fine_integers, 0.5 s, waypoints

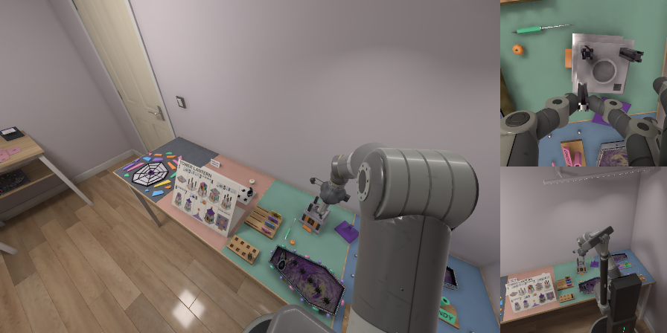R 591 162 188, 4 -1 -100, 98 -17 4, 8, tips 0 -18 175, 30 95 176, 0 14 178, -30 94 176. Base. Head 33 42. Camera 11 203 868, 62 41 -66, 55 -83 0
59137,16226,18796,23799,20014,400,809,0,-1758,17537,3034,9542,17586,0,1381,17751,-3034,9449,17647,0,0,0,5835,7257

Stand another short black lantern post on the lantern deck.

59407,16042,17782,23809,19846,513,0,0,-773,17180,3034,9548,17580,0,-155,17103,-3034,9434,17657,2,1,-3,5834,7257
